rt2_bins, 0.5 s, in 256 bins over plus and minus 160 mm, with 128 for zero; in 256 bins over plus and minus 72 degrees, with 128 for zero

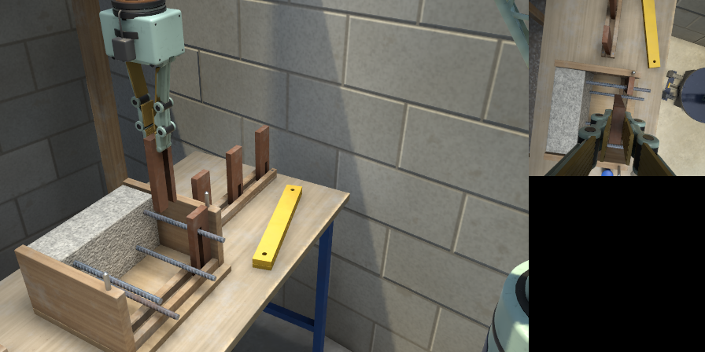R 774 200 388, 1 -1 -100, -98 -17 -1, 17. Camera 44 744 814, 56 -66 -50, -77 -64 -1

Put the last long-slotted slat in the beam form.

0 94 211 123 128 128 128 255
